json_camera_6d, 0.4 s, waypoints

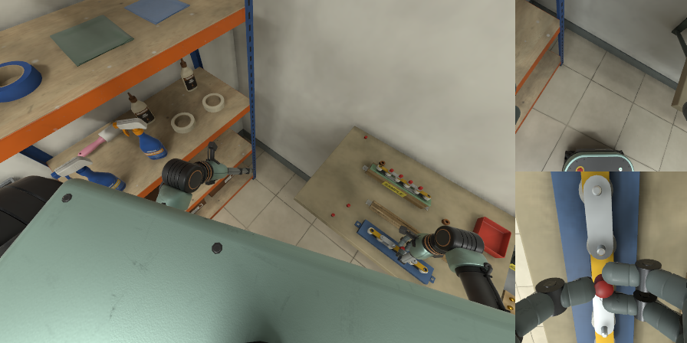R 537 291 720, 3 45 89, 66 -68 32, 4, tips 0 -12 129, 12 9 131, -12 8 130. L -97 -16 674, 34 -11 93, 93 18 -32, 126, tips 0 75 145, 12 -74 147, -12 -74 147. Base. Camera 1687, 0 -46 -89
{"right": {"position": [0.537, 0.291, 0.720], "rotation": [-0.748, -0.585, 0.314, 0.663, -0.677, 0.319], "gripper": 0.004, "thumb": [0.000, -0.012, 0.129], "index": [0.012, 0.009, 0.131], "middle": [-0.012, 0.008, 0.130]}, "left": {"position": [-0.097, -0.016, 0.674], "rotation": [0.130, -0.978, -0.161, 0.932, 0.176, -0.317], "gripper": 0.126, "thumb": [0.000, 0.075, 0.145], "index": [0.012, -0.074, 0.147], "middle": [-0.012, -0.074, 0.147]}, "base": [0.000, 0.000, 0.000]}

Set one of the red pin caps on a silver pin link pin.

{"right": {"position": [0.531, 0.289, 0.721], "rotation": [-0.748, -0.584, 0.315, 0.663, -0.677, 0.319], "gripper": 0.001, "thumb": [0.000, -0.009, 0.128], "index": [0.012, 0.006, 0.129], "middle": [-0.012, 0.006, 0.129]}, "left": {"position": [-0.096, -0.016, 0.674], "rotation": [0.135, -0.978, -0.159, 0.932, 0.180, -0.315], "gripper": 0.126, "thumb": [0.000, 0.075, 0.145], "index": [0.012, -0.074, 0.147], "middle": [-0.012, -0.074, 0.147]}, "base": [0.000, -0.001, 0.000]}
